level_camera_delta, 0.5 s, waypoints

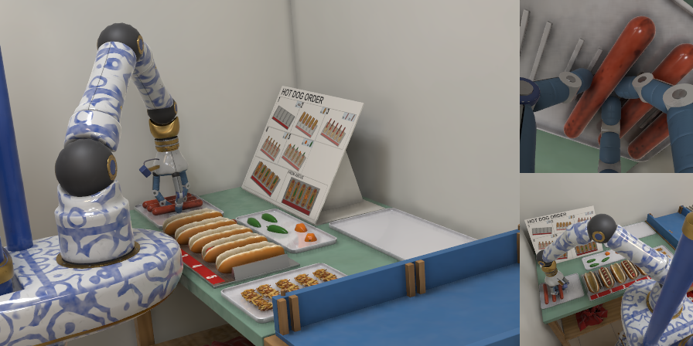R -269 592 2078, 2 100 0, -40 1 92, 19, tips 0 -21 145, 10 11 144, -11 12 144. Base. Camera 609, -2 24 97, 100 9 0

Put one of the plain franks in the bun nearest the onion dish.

R501484499500500500482t500510496i494491495m506491495 B500500500
